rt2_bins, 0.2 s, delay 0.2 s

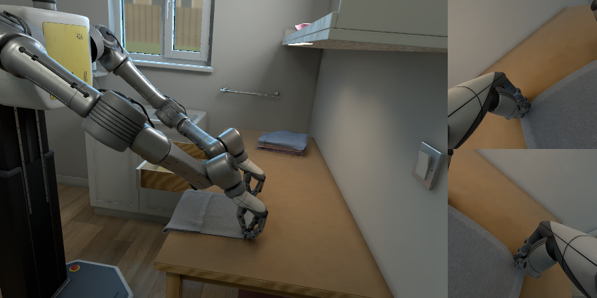R 743 -99 815, -5 0 -100, 100 4 -5, 0, tips 17 39 133, 24 49 134, 4 48 134, -12 50 131. L 734 130 818, -5 0 -100, -100 -4 5, 0, tips 19 -51 134, 27 -56 136, 6 -43 131, -11 -51 131. Base. Camera 735 -912 1363, -11 94 -33, 99 14 8

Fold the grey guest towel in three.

0 128 128 130 128 128 128 255 128 128 128 128 128 128 128 128 128 128 128 128 128 128 128 128 128 128 255 128 128 128 128 128 128 128 128 128 128 128 128 128 128 128
